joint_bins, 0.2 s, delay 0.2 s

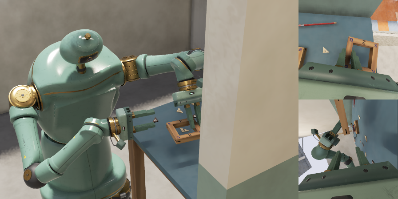R joints 86 14 -42 111 -122 50 71, 609 106 911, 23 97 0, 0 0 -100, 45. L joints 141 44 -81 93 -127 101 7, 727 214 917, 57 -12 -81, -22 -98 -1, 17. Torso joints 12. Camera 1627 -477 1759, -73 41 -55, 51 86 -3

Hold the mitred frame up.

128 128 128 128 128 128 128 105 131 143 132 150 131 135 132 20 128
